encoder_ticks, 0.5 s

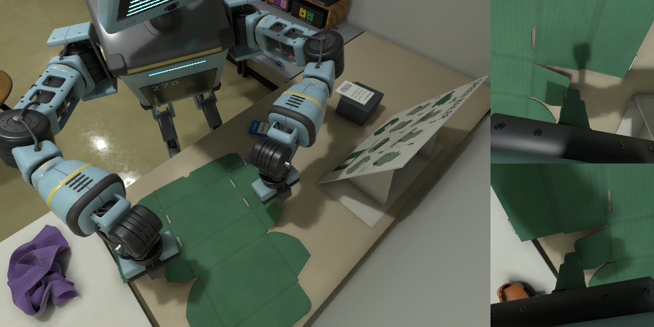R joints 137 22 -114 65 99 -77 31, 676 -206 52, 11 -12 -99, -18 97 -14, 0. L joints 136 21 -108 80 95 -83 68, 609 144 50, 6 14 -99, -19 97 13, 0. Torso joints 273. Base. Camera 885 -44 714, -53 18 -83, 36 93 -3
3610,2295,752,2790,3172,1171,2397,0,3599,2292,818,2958,3133,1102,2819,0,273,0,0,2048

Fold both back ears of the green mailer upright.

3550,2345,781,2768,3223,1240,2320,0,3554,2379,824,3024,3113,1227,2810,0,274,0,0,2048
